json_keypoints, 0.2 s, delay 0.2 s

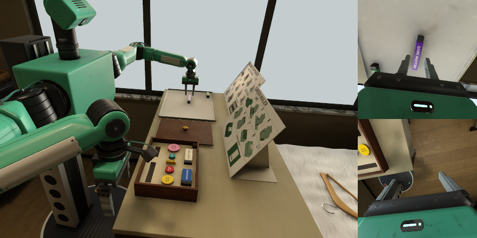R 405 -393 1033, 0 0 -100, 9 -100 0, 110. L 444 656 878, 1 0 -100, -99 -11 -1, 38. Base. Camera 608 -749 1469, -14 86 -49, 98 19 4
{"right": {"points": [404.1, -393.2, 1153.2, 398.7, -328.4, 1033.3, 410.5, -457.6, 1033.1]}, "left": {"points": [442.6, 656.6, 997.6, 414.7, 652.9, 877.4, 472.4, 659.2, 877.8]}, "base": [0.0, 0.0, 0.000]}

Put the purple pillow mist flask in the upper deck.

{"right": {"points": [404.1, -393.0, 1153.3, 398.7, -328.1, 1033.4, 410.5, -457.3, 1033.2]}, "left": {"points": [444.2, 657.5, 966.2, 415.2, 653.6, 846.3, 472.9, 659.8, 846.2]}}
